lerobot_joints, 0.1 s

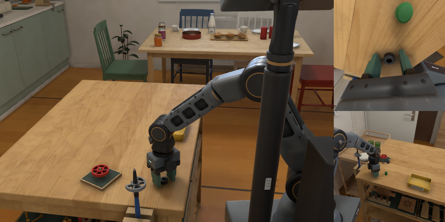R joints -66 22 110 0 48 -145, 233 393 876, 0 1 -100, 52 -86 -1, 46. Torso joints 410. Base. Camera -687 399 1579, 90 -2 -44, -4 -100 -2
{"j1.pos": -66.2, "j2.pos": 22.0, "j3.pos": 109.5, "j4.pos": 0.1, "j5.pos": 47.8, "j6.pos": -145.0, "grip.pos": 48, "t1.pos": 410.2, "forward.pos": 0.0, "left.pos": 0.0, "turn_left.pos": 0.0}

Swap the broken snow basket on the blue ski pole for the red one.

{"j1.pos": -66.4, "j2.pos": 19.3, "j3.pos": 108.0, "j4.pos": 0.1, "j5.pos": 51.9, "j6.pos": -145.3, "grip.pos": 83, "t1.pos": 410.3, "forward.pos": 0.0, "left.pos": 0.0, "turn_left.pos": 0.0}
